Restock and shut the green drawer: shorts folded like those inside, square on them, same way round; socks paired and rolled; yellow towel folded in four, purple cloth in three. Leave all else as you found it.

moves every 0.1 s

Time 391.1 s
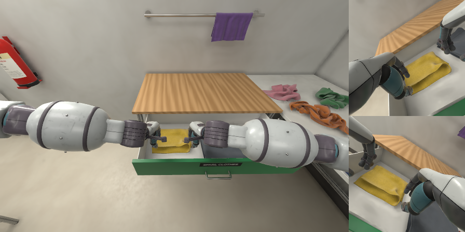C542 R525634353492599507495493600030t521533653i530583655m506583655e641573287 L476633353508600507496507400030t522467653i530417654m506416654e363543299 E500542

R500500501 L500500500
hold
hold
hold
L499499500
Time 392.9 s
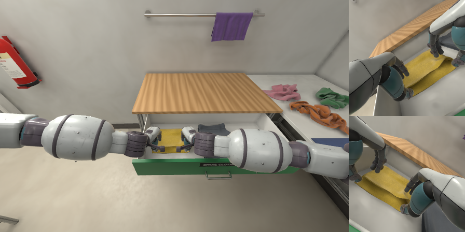C542 R517648359492599515490484598044t521526653i530590655m506590655e633582290 L475647358508599515491516402044t521474653i530410654m506410654e365552300 E500542

R500514499502500501500 L500514499
R500513500 L500514499502500500500
R500513500502500500500 L500513500502500500500
R500512500502500500500 L500512500
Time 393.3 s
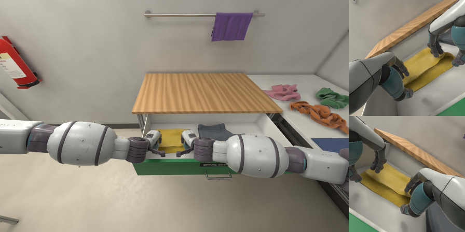C542 R517654359491598517490482598044t521526653i530590655m506590655e633586288 L475652358508598517492518402044t521474653i530410654m506410654e365557299 E500542

R500508499 L500507500501500499500
hold
hold
hold
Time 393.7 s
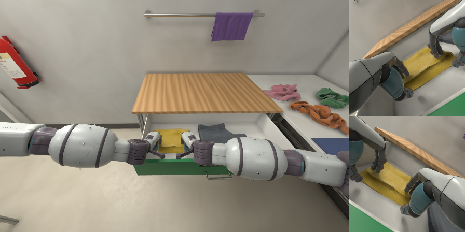C542 R516656358491598518490481598044t521526653i530590655m506590655e633588287 L476655358509598518492519402044t521474653i530410654m506410654e365559299 E500542

R500505501e499499501 L500505500e503500502
R500509501e499501501 L500509500
R500508500 L500509500
R500506499 L499507500
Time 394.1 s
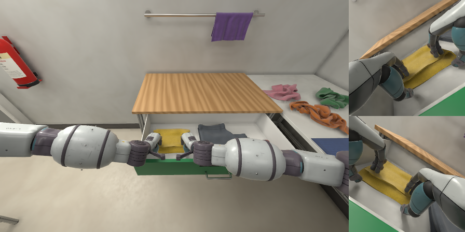C542 R517659359491598518490481598044t521526653i530590655m506590654e632588287 L475658358509598518492519402044t521474653i530410654m506409654e366560299 E500542

R500504500 L500503500
R500504500 L500502500
hold
hold
hold
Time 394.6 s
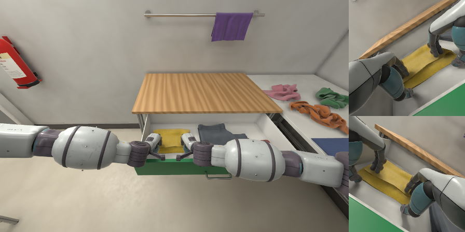C542 R517659359491598519490480598044t521526653i530590655m506590654e632588287 L476658358509598519492519402044t521474653i530410654m506409654e366561299 E500542

Lm500501500
L500502500
L499502501
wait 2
Rm500501501 L500501500
hold
Rt500501500 L500501501
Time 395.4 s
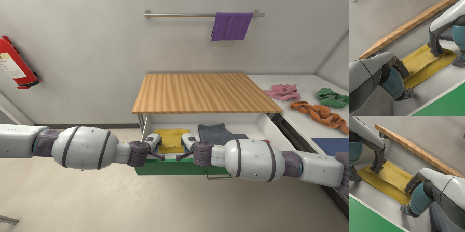C542 R517659359491598519490480598044t521526653i530590655m506590654e632589287 L475659358509598519492519402044t521474653i530410654m506410654e366561299 E500542

R500502501500500500500t500505500i500497500m500499500 L500501502501500500500t500495500i500502500m500502500
R500502503501500500500t500501500i500499500 L500501503t500499500i500501500m500501500
R499503503t500504500i500496500m500496500 L500501503501500500500t500496500i500504500m500504500
R499503503501500501500t500504500i500495500m500496500 L501501503501499500500t500496500i500504500m500505500
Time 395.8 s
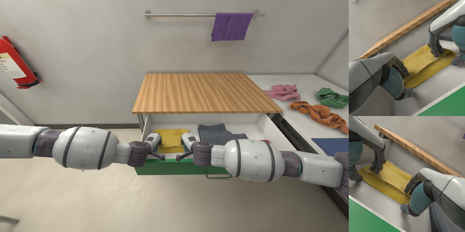C542 R517659360491598520490479597039t521528653i530588655m506588654e632589287 L475659359509598520492521403039t522472653i530412654m506412654e366561299 E500542

Ri500495500m500496501 L501501503501499500500i500504500
R500502502501500500500t500504500i500495500m500496501 L500501503501500500500t500496500i500504500m500505500
R500502502501500500500t500504500i500496500m500496501 L500501502501500500500t500496500i500504500m500504500
R499503502i500495500m500495500 L500501502501500500500t500496500i500504500m500505500
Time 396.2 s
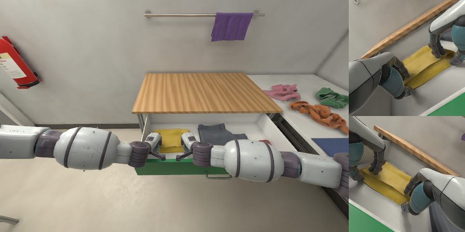C542 R516659361491597522491477597029t522533653i530583655m506583654e631590287 L475659360509597522492522403030t522467653i530417654m506417654e367562299 E500542

R499503503500500500500t500504500m500496500 L501501503501500500500t500496500i500504500m500505500
R500503503501500500500t500504500i500495500m500495500 L501501503501500500500t500496500i500504500m500505500
R500503502t500504500m500496500 L500501503501500500500t499496500i500504500m500505500
R500503502501500501500t500504500i500495500m500496501 L500502503501500500500t499496500i500504500m500505500e501500501
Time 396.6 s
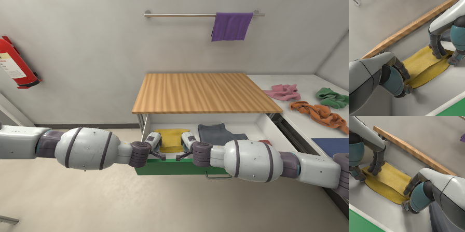C542 R516659362491597524491475596019t522538653i530577655m506577654e631590287 L476659362509597524492524403019t522462653i530422654m506422655e367563299 E500542

R499503502t500504500m500496501 L500502503501500499500t500496500i500504500m500505500e502500501
R500504503501500500500t499505500i500495500m500496501 L501502503502500499500t500495500i500504500m500505500
R500504503t499505500m500496500 L500502503t500495500i500504500m500504500
R499504502501500500500t499505500i500494500m500495500 L500502502501500500500t500495500i500504500m500505500
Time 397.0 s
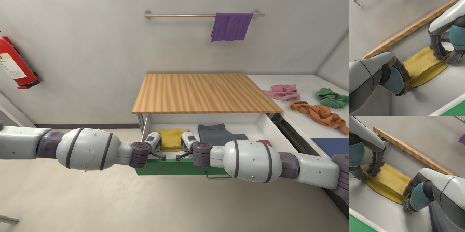C542 R516659363491596526491473596010t522542653i530572655m506573654e631591287 L476659363510596526492527404010t521457653i530427654m506427655e367563300 E500542

Rt500505500i500494500m501500500 Lt500495500i500504500m500505500
Rt500505500i500494500 L501502501501500500500t500494500i500505500m500506500
R500504499500500501500t500506499i500492499m500502500 Lt500494499i500505500m500506499
Rt500507499i500492498 L500503500t500493499i500506500m500507499
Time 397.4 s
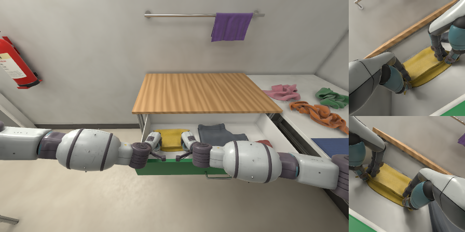C542 R516659364490596527491472596004t521546654i530568656m506572654e631591287 L476659363509596528492528404002t521454654i530431655m506431655e367564299 E500542

Rt500507499i500496499 Lt500497499i500507499m500501499
Rt501509497i499491497m500499500 Li500508499
Rt502522492i498483493m500494498 Lt501487496i500509497m500505498
Rt504532486i498474489m500490496 Lt502474491i499516493m501510496
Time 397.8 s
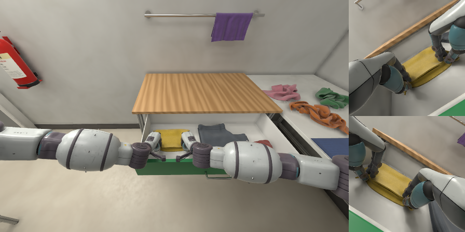C542 R516659364490596528491472595000t521548654i530567656m506572653e631591287 L476659363509596528492528404001t521455654i530434656m506432655e367564299 E500542

Rt504534485i499473488 Lt504463484i499522489m501513494
Lt504464484i498523489m501512494
R500503500m501492497 L500502501
R500502500 L499500501
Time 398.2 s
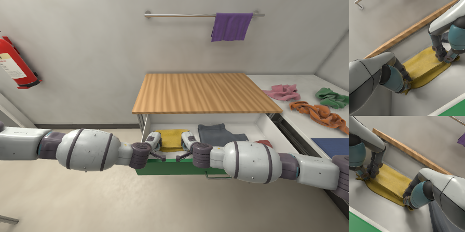C542 R516659364490596528491472595000t520549653i529565656m505569653e631591287 L476659363509596528492528404000t520450653i532434655m506436654e367564299 E500542

R500500501 L500499501
R501499501 L500498501
R501497501 L500496501
R500496501e500495504 L499495501
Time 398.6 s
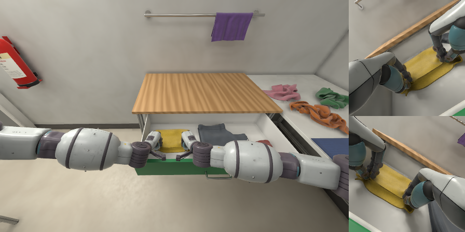C542 R516658364490596527491472596000t519552653i529561654m506569653e631591286 L476657363509596527492528404000t520450653i534436655m506436654e367563299 E500542

R500494502 L499494502
R500493503 L500493503e500493502
R500493503 L500492503e501493502
R501492504501500500500 L500492503e500494501
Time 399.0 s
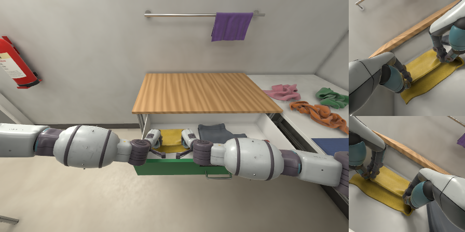C542 R516655365490596527491472596000t519552653i529561654m506569653e631589288 L476654364509596527492528404000t520450653i533437655m506436654e367561299 E500542

R500491505 L500491505501500500500e500495501
R500490506 L500489506
R500489507 L500489507
R500488507 L500489507
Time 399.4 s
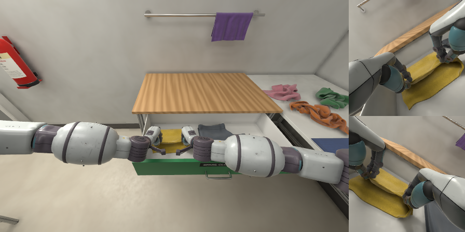C542 R516651367490595528491471595000t519552653i529561654m506569653e632587289 L476650367510595528492529405000t520450653i533437654m506436654e366558300 E500542

R500492505501500500500 L499493505
L499497502
L500499501
hold
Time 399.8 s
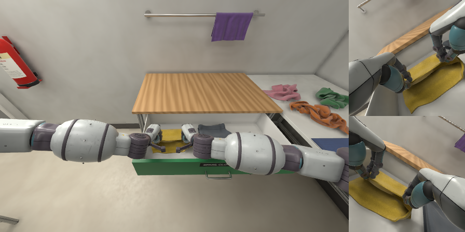C542 R516649368490595529491470595000t519552653i529561654m506569653e632586289 L476648368509595528492529405000t520450653i533437654m506436654e366557300 E500542

hold
hold
hold
hold
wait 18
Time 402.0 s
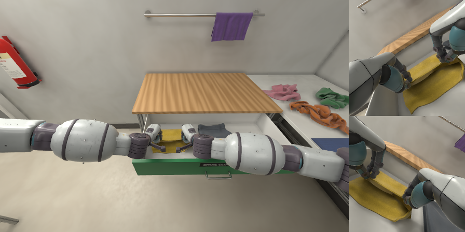C542 R516649368490595529491470595000t519552653i529561654m506570653e632586289 L476648368509595528492529405000t520450653i533437654m506436654e366557300 E500542

R500505497 L500506497
R501510494499500500500 L500511494
R501513492 L499513492e502506500
R501512493 L499512492
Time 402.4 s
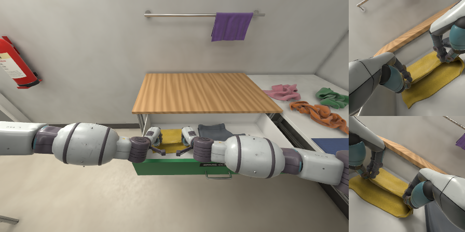C542 R516653366490596528491471595000t519552653i529561654m506570653e632588288 L476652366509595528492529405000t520450653i533437655m506436654e366559299 E500542

R500511494 L500510493
R500509494499500500500e499502499 L500509494499500500500
R500506495 L500506495
R501504496t507530486 L500505495499500500500t505468486i495520491
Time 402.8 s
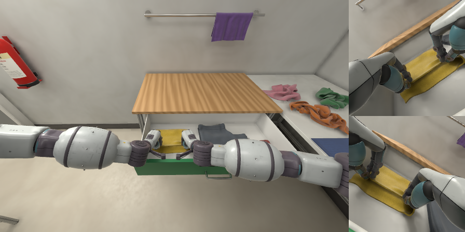C542 R516657364490596527491472596000t519552653i529561654m506570653e632589287 L476656363510596527492528404000t520450653i533437655m506436654e367562299 E500542

R501503496t505519492i500488495m501496498 L500503496t504479491i496512494m500503498
R501501496499500499500t503499498i501506499m500505500 L500500497499500500500t502499498i498496499m500491500
R500499497t503485500i501517501m500511501 L500499497t502514500i499483501m500486500
R500499497499500500500t502481501i500518501m500511501 L499499497499500500500t502517501i498481501m500484501
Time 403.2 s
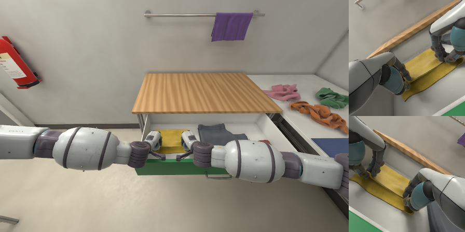C542 R516657362490596526491473596008t521545652i530571654m506577654e632590287 L476656362510596526492527404009t521455652i531426655m506426653e366562299 E500542

R500499497t502483502i500517501m500508501 L500500497t502517501i498485500m500488501
R500500497499500500500t500493501i500507500m500503500 L500500497499500500500t500507501i499495499m500495501
R499500498t500499500 L500500497t500501500i500501499
R499499498499500500500t500501500 L500499498i500502500
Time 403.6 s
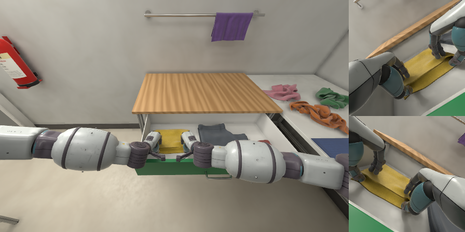C542 R516657361490596525491474596027t521534653i530582655m506582654e632590286 L476656360509596525492526404028t521466653i530418654m506418655e366562298 E500542

R500499498m500499500 L500499498499500500500
R501499499499500500500
R500499499 L501499499499500500500
R500498500499500500500t500498500i500502500m500502500 L501498500t500502500i500498500m500498500
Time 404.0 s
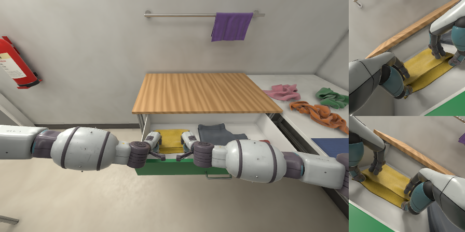C542 R516656360490597524491475596026t521534653i530582655m506581654e632589286 L476655360509597524492525403027t521466653i530419655m506418655e366561298 E500542

Rt500496500i500504500m500505500 L500498501499500501500t500504500i500496500m500496500
R500498502 L499498501
R500497503499500499500 L500497502499500500500
R500495504 L500495504e501492503
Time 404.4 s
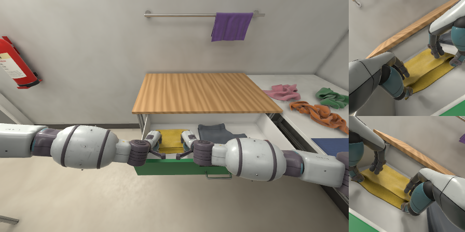C542 R516655361491597523491476597035t521531653i530586655m506586654e632588287 L476654360509597523492524403035t521470653i530415655m506414655e366560299 E500542

R500495505499500500500 L500494506499500500500e501492503
R500495505 L500495506e501495502
R500496504 L500497503
hold
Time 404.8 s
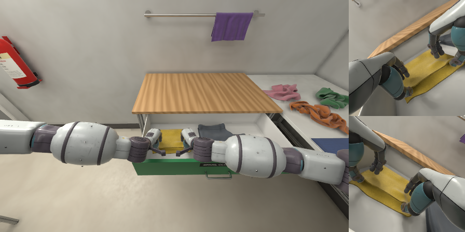C542 R516653363491597522491477597035t521531653i530586655m506586654e632587288 L476652362509597522492523403035t521470653i530415655m506414655e366558300 E500542

R500500500
hold
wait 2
R500506500e499500501 L500506500
R500512500501500500500e498503500 L500512500501500500500
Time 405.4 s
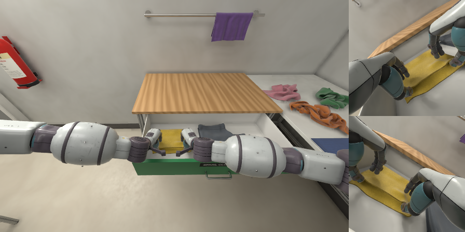C542 R516654363491597522491477597035t521531653i530586655m506586654e632587288 L476653362509597522492523403035t521470653i530415655m506414655e366558300 E500542

R500513500 L500514500
R500511499501500500500 L500511500501500500500
R500507500 L500507500
R500505500 L500505499
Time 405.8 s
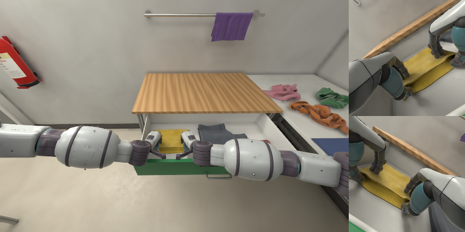C542 R516659363491597524491476597035t521531653i530586655m506586654e631589288 L476658362509597523492524403035t521470653i530415655m506414655e367562300 E500542

R500504500 L500504500
L500503500
R500502500
Rt500499500
hold
